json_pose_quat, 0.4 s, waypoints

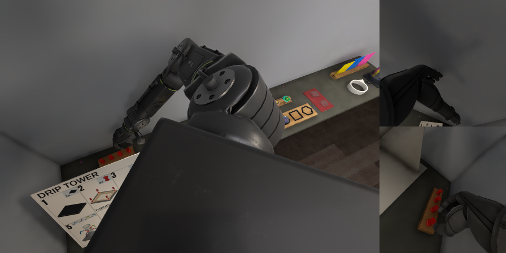R 461 -280 77, 0 0 -100, 82 57 0, 25, tips 13 21 104, 20 58 105, 5 59 106, -8 33 55, -18 33 50. L 470 53 661, 71 -27 -64, -20 -96 19, 81, tips 13 10 103, 18 -89 104, 3 -90 105, -11 -90 102, -24 -88 86. Base. Head -69 59. Camera 79 -65 813, 18 -48 -86, -93 -36 0
{"right": {"position": [0.461, -0.280, 0.077], "rotation": [0.002, -0.466, -0.885, -0.001], "gripper": 0.025, "thumb": [0.013, 0.021, 0.104], "index": [0.020, 0.058, 0.105], "middle": [0.005, 0.059, 0.106], "ring": [-0.008, 0.033, 0.055], "little": [-0.018, 0.033, 0.050]}, "left": {"position": [0.470, 0.053, 0.661], "rotation": [0.128, 0.905, -0.054, 0.402], "gripper": 0.081, "thumb": [0.013, 0.010, 0.103], "index": [0.018, -0.089, 0.104], "middle": [0.003, -0.090, 0.105], "ring": [-0.011, -0.090, 0.102], "little": [-0.024, -0.088, 0.086]}, "base": [0.000, 0.000, 0.000], "head": [-1.198, 1.031]}

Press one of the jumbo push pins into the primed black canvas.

{"right": {"position": [0.461, -0.280, 0.063], "rotation": [0.003, -0.465, -0.885, 0.002], "gripper": 0.026, "thumb": [0.013, 0.020, 0.104], "index": [0.020, 0.059, 0.105], "middle": [0.005, 0.058, 0.105], "little": [-0.018, 0.033, 0.051]}, "left": {"position": [0.470, 0.052, 0.662]}, "head": [-1.196, 1.031]}
